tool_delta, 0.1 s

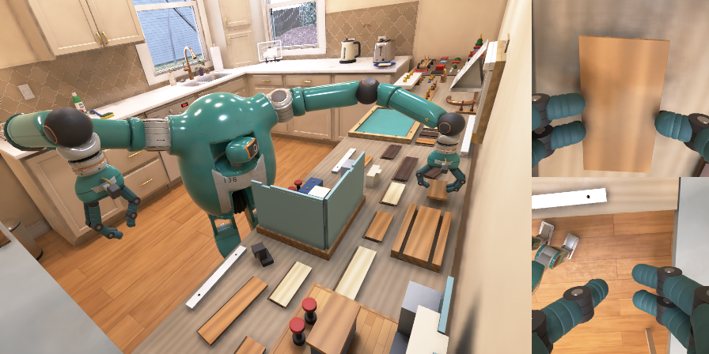R -373 362 472, 1 100 0, -59 0 -81, 18, tips 0 -18 146, 12 17 147, -12 17 146. L 521 597 800, 1 100 0, -87 1 49, 49, tips 0 33 132, 12 -33 133, -12 -33 133. Base. Camera 639, -7 51 86, 99 13 0

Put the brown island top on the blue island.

R500500500500500500501t500500500i500500500m500500500 L527521456499500504485t500494498i500505499m500505498 B500500500
